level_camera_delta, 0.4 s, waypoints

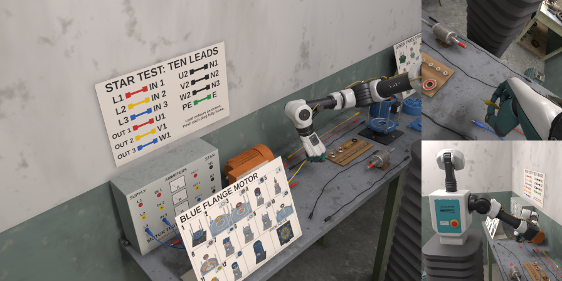R 329 907 1288, -10 93 36, 59 35 -73, 0, tips 19 37 106, 19 56 107, 7 45 63, -10 43 56, -22 41 51. Base. Camera 1004, -5 52 85, 100 9 0

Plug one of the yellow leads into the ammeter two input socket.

R494432496527466529500t502518488i505482486m500499501r500499500l501500500 B500500500
